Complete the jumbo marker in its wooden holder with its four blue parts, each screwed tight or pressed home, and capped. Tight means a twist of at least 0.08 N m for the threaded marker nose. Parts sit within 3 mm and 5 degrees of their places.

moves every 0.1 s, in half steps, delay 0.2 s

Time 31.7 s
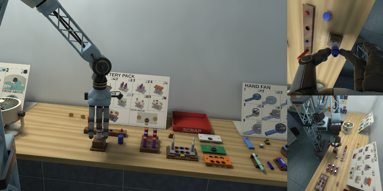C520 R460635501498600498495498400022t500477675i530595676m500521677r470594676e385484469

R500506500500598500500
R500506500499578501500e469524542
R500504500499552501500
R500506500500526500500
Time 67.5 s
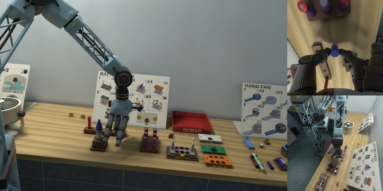C520 R484645513500600500472500404020t500476675i530611668m500520678r470609669e398498486

R457398476i500493504r500493504
R438412467
R421438459
R413460455i500497501r500498501
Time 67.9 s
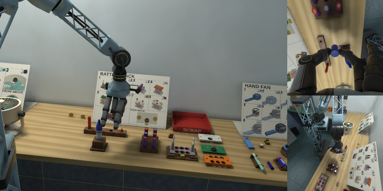C520 R477623509500600501472501404020t500476675i530602673m500520678r470600674e386486472

R426482462
R448496474i500497501
R476504488i500496501r500498500
R490502496
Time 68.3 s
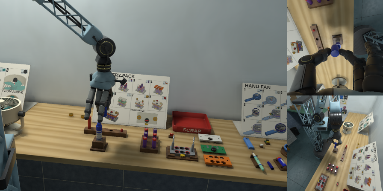C520 R462615501501600501472501404020t500476675i530598675m500520678r470599675e378478457

Rr500498501
hold
hold
hold
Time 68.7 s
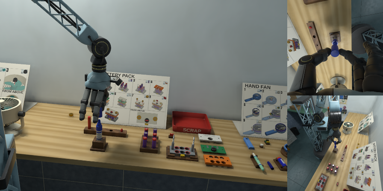C520 R460615500500600500472500404020t500476675i530594676m500520678r470596676e377478457

hold
R500510500499500501500
R500522500497500503500
R500534500497500503500
R500540500
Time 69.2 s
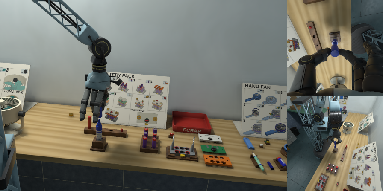C520 R460617500499600499472499404020t500476675i530594676m500520678r470596676e378479459

R500540500499500501500
R500536500
R500528500
R499520499
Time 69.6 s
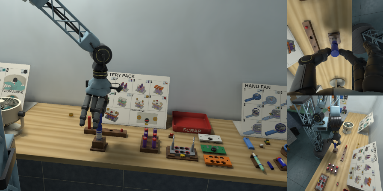C520 R460625501498600498472497404020t500476675i530594676m500520678r470596676e380482466

R499514499
R499516501
hold
hold
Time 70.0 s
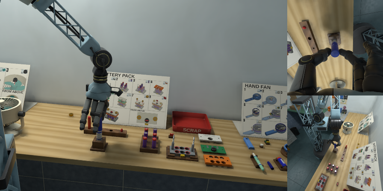C520 R460628500498600498472498404020t500477675i530594676m500520677r470596676e381483467

R499512499500500500500
hold
hold
R499506501
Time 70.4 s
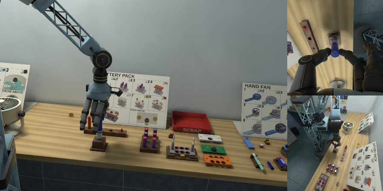C520 R460628500498600498472498404020t500477675i530594676m500520677r470596676e381483467

R500498500
R500494500
R500490500
hold
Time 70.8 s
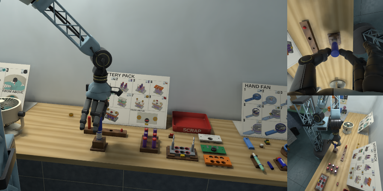C520 R460627500498600498472498404020t500477675i530594676m500520678r470596676e380482466

hold
hold
R500502500
R499504499
R500506500
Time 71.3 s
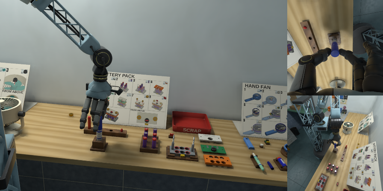C520 R460626501498600498472498404020t500477675i530594676m500520678r470596676e380482466

R500506500
hold
hold
Rt500513496m500480493
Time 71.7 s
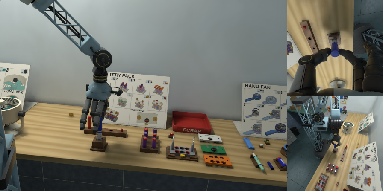C520 R460627500498600498472498404021t500476675i530594676m500520678r470596676e380482467

Rt500504499m500493498
R500502500500502500500t500499500m500500501
Rm500501500
Rt500499500
R500498500m500500499
R500484500t500497500i500502499m500503500r500502499
R500466500500498500500t500492500i500512495m500508500r500511494
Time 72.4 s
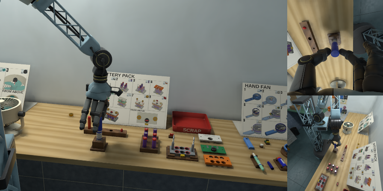C520 R460627500498600498471498404024t500475675i530594676m500522678r470596676e380483467

R499444499t500489500i500520489m500512500r500517490e491478456
R499428499t500488500m500512500r500516490
R500418500t500488500i500516489m500511500r500516489
R501418501t500492500i500512491r500513490
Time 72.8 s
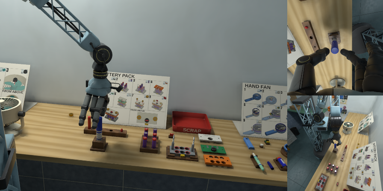C520 R460619500498600498472498404042t500467676i530608669m500531678r470608669e378478459

R501434501t500496500i500509493r500509493
R500452500i500505496r500505496
R500476500m500501500
Ri500501499
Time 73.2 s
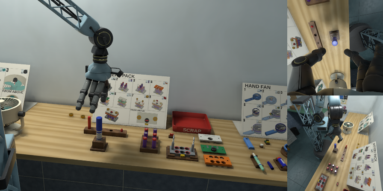C520 R460604500498600498472498404059t500458676i530623659m500540678r470623658e376475449

hold
R500500500r500501499
Ri500502498
hold
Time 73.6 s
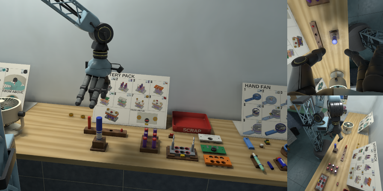C520 R460602500498600498472498404059t500458676i530623659m500540678r470624658e376474448

hold
Rr500502498
hold
hold
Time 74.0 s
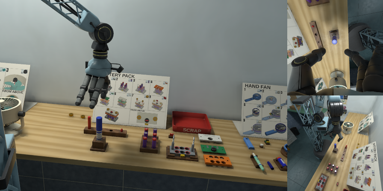C520 R460602500498600498472498404059t500458676i530623659m500540678r470623658e376474448

hold
hold
hold
hold
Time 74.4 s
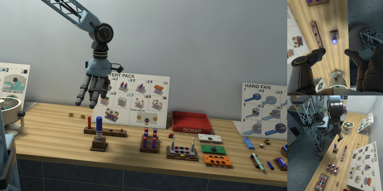C520 R460602500498600498472498404059t500458676i530623659m500540678r470623659e376474448

hold
hold
hold
hold
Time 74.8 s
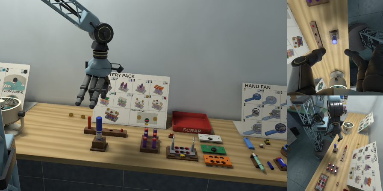C520 R460602500498600498472498404059t500458676i530623659m500540678r470623659e376474448

done
